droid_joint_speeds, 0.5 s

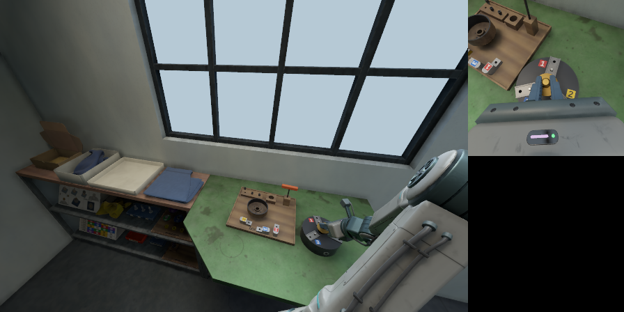R joints 73 28 17 128 80 31 39, 406 -312 102, 66 8 -75, 14 -99 1, 15. Torso joints 522. Base. Camera 12 137 735, 84 -13 -53, -15 -99 0

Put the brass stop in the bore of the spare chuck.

[0.01, 0.07, 0.01, 0.00, 0.08, -0.02, -0.11, 1.00, 0.000, 0.000, 0.000, 0.000]
